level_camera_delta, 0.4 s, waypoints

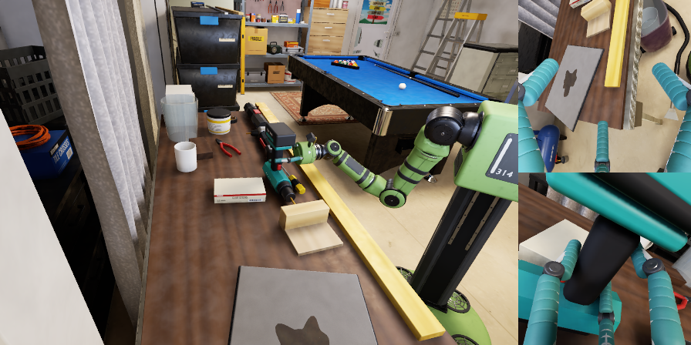R 77 472 893, -95 -2 -30, -14 -87 48, 57. L 565 301 302, -64 49 59, 75 22 63, 102. Camera 581, 3 52 85, 100 -5 0

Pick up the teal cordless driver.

R500501499501500500515 L501500500500500500500
